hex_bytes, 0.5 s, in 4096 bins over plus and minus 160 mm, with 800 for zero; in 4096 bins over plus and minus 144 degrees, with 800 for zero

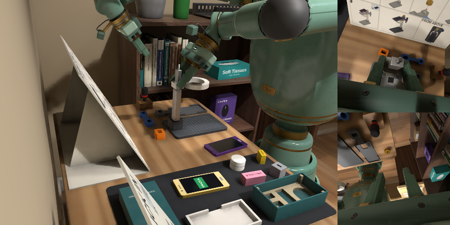R -79 228 1002, 55 80 25, -41 0 91, 36. L 41 269 803, -58 77 -26, -42 -1 91, 34. Base. Camera 432, 2 42 91, 100 -5 0

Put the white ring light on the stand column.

800800800800800800AB27CF80283C800800800CCA800800800
